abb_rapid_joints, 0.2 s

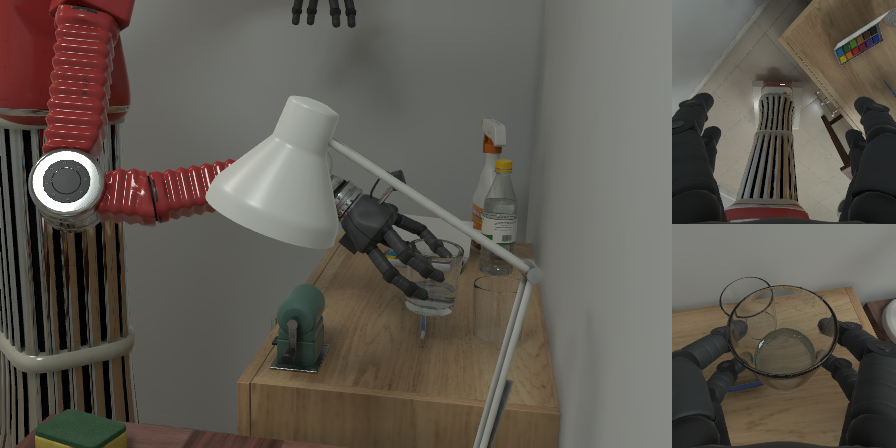R joints -24 21 31 112 -2 -52 133, 348 -643 117, 54 -61 -58, -77 -63 -6, 66, tips 18 -42 146, 18 40 147, -18 40 146, -18 -41 146. L joints 104 0 -84 61 -81 102 -28, 544 -53 458, 0 0 -100, 0 -100 0, 126, tips 18 74 147, 18 -74 147, -18 -74 147, -18 74 147. Torso joints 572. Camera -424 -1501 487, 55 79 -25, 82 -57 2
T_ROB_R: MoveAbsJ [-23.6,20.5,30.7,112.1,-2.0,-52.0,133.0], vmax, fine, tool0;
T_ROB_R: g_MoveTo 66.2;
T_ROB_R: Set_thumb [18.4,-41.8,146.2];
T_ROB_R: Set_index [18.4,40.4,146.6];
T_ROB_R: Set_middle [-18.4,40.4,146.3];
T_ROB_R: Set_ring [-18.4,-40.9,146.2];
T_ROB_L: MoveAbsJ [103.7,0.4,-83.7,60.8,-81.5,101.8,-27.9], vmax, fine, tool0;
T_ROB_L: g_MoveTo 126.1;
T_ROB_L: Set_thumb [18.4,74.0,146.6];
T_ROB_L: Set_index [18.4,-74.1,146.5];
T_ROB_L: Set_middle [-18.4,-74.1,146.5];
T_ROB_L: Set_ring [-18.4,74.1,146.5];
Set_torso [572.4];

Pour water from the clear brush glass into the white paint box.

T_ROB_R: MoveAbsJ [-18.9,17.9,32.7,107.6,-10.9,-53.1,136.1], vmax, fine, tool0;
T_ROB_R: g_MoveTo 51.6;
T_ROB_R: Set_thumb [18.4,-23.7,143.6];
T_ROB_R: Set_index [18.4,6.7,137.8];
T_ROB_R: Set_middle [-18.4,6.9,138.6];
T_ROB_R: Set_ring [-18.4,-6.9,138.0];
T_ROB_L: MoveAbsJ [103.6,0.4,-83.8,60.9,-81.5,101.7,-27.9], vmax, fine, tool0;
Set_torso [573.3];
